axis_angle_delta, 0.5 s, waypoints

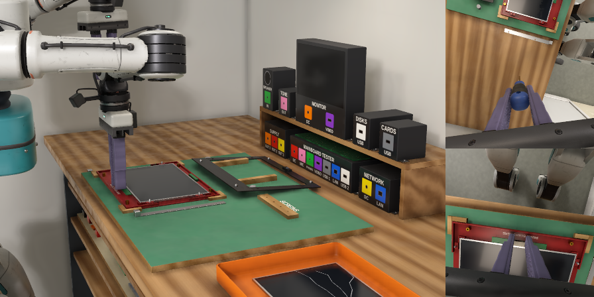R 310 8 31, -1 -1 -100, -9 100 -1, 23. L 340 357 224, 0 0 -100, -88 -47 0, 31. Base. Camera 112 -1463 489, 28 93 -25, 96 -29 -2

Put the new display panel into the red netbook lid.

right position: 0.0 0.0 0.0; gripper: 3.6
left position: 0.0 0.0 0.0; gripper: 0.0
base: 0.0 0.0 0.0
